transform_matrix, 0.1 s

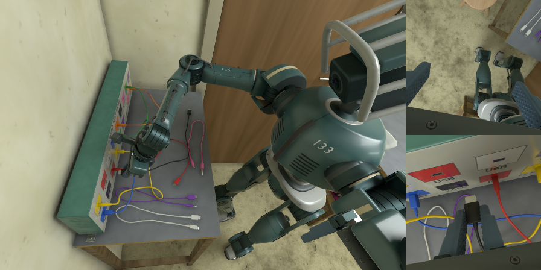R 599 -148 122, 46 -12 -88, -24 -97 0, 19. L 340 279 445, 0 0 -100, 0 -100 0, 110. Base. Camera 560 215 740, -33 -56 -76, -93 34 15
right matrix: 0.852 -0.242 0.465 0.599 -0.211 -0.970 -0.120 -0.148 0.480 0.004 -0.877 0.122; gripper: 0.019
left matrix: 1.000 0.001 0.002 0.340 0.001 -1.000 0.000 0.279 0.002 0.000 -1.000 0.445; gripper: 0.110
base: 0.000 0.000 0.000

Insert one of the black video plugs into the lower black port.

right matrix: 0.847 -0.246 0.472 0.620 -0.214 -0.969 -0.120 -0.137 0.487 0.001 -0.873 0.080; gripper: 0.000
left matrix: 1.000 0.001 0.001 0.340 0.001 -1.000 -0.001 0.279 0.001 0.001 -1.000 0.445
